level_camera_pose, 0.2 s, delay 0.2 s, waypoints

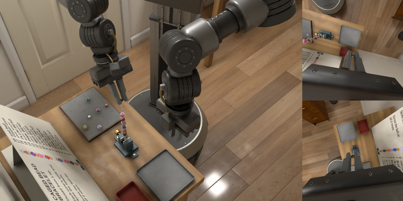R -92 771 631, 25 91 -33, -79 0 -61, 11. L 63 767 499, -1 100 0, 67 1 -74, 11. Base. Camera 1045, 0 78 63, 100 0 0
R477693408525591467421500439011 L516692375499600500567501426011 B500500500

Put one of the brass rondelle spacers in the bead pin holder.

R473693418525591468421500439008 L516692375500600500566500425000 B501500500
